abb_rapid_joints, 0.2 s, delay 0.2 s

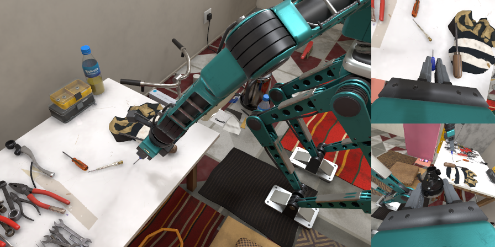R joints 12 13 -34 78 -91 67 -114, 357 46 165, -13 93 -35, 89 26 37, 48. L joints 68 70 -128 72 21 -1 -95, 425 542 108, 53 4 -85, 8 -100 0, 14. Torso joints 21. Camera 15 894 771, 41 -56 -72, -81 -58 -1
T_ROB_R: MoveAbsJ [12.1,13.1,-34.0,78.2,-91.3,66.8,-113.7], vmax, fine, tool0;
T_ROB_R: g_MoveTo 48.2;
T_ROB_L: MoveAbsJ [67.8,69.8,-127.9,72.3,21.0,-1.1,-94.7], vmax, fine, tool0;
T_ROB_L: g_MoveTo 14.1;
Set_torso [20.7];

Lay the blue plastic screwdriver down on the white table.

T_ROB_R: MoveAbsJ [12.2,13.1,-33.9,78.0,-91.2,66.8,-113.9], vmax, fine, tool0;
T_ROB_R: g_MoveTo 38.5;
T_ROB_L: MoveAbsJ [72.0,67.7,-136.0,71.6,23.9,0.2,-93.7], vmax, fine, tool0;
T_ROB_L: g_MoveTo 12.3;
